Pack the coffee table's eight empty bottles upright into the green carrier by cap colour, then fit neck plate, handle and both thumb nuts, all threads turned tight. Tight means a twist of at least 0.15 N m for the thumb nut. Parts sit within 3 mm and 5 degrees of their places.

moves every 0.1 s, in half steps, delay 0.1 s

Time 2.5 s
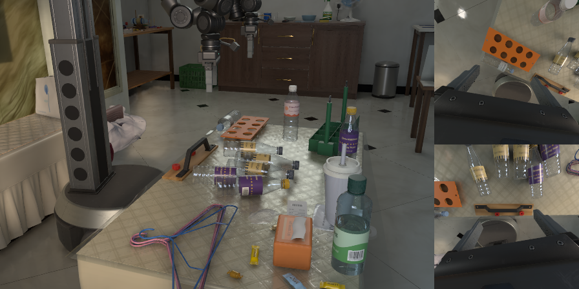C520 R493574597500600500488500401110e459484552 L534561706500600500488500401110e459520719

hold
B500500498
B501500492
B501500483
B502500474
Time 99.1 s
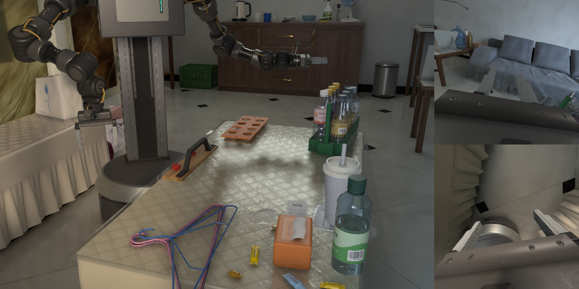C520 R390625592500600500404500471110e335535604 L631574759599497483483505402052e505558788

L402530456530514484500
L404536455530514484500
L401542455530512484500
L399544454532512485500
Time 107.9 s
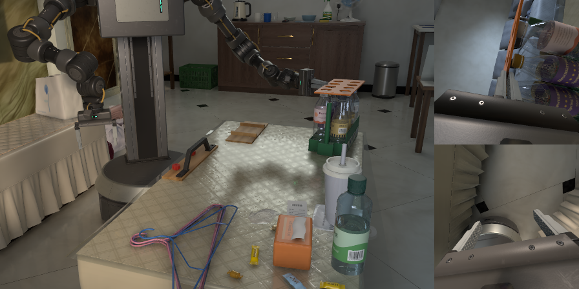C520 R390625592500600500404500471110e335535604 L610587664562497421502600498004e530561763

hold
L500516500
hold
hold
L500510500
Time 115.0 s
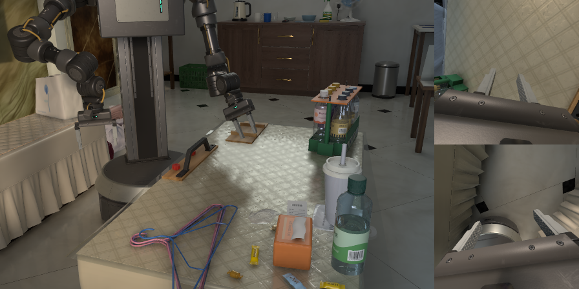C520 R390625592500600500404500471110e335535604 L522625615533588466415543529045e500583705

L392488468521498524500
L391482473521498524500
L391478478521500524500
L390478486524500524500
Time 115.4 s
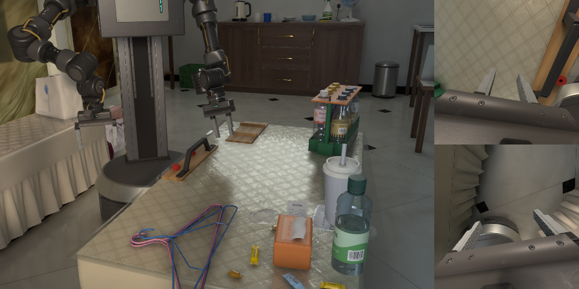C520 R390625592500600500404500471110e335535604 L498622609517597481408523533045e495579689

L393480491524498524500
L419492495521498519500
L449506500516500515500
L479508503
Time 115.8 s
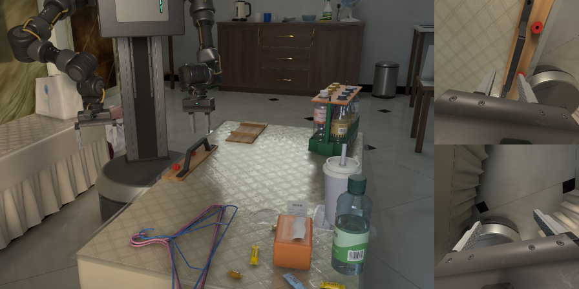C520 R390625592500600500404500471110e335535604 L479619607503600498406504535045e486576680

L493504502
hold
hold
L501500501501500501500
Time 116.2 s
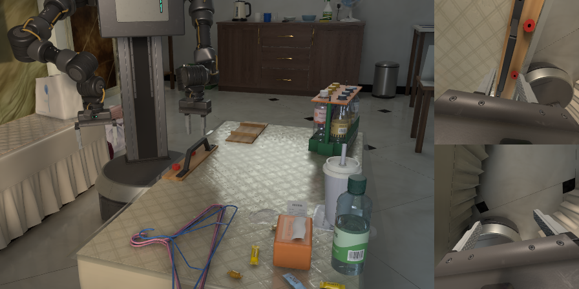C520 R390625592500600500404500471110e335535604 L477620607500600500406501535045e485576680

hold
L501510499
L501528499
L501542501
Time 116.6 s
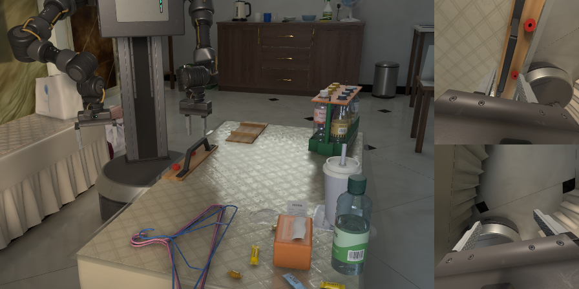C520 R390625592500600500404500471110e335535604 L477623607500600500406500535045e483576680

L503546500
L501540499
L500530500
L499518501
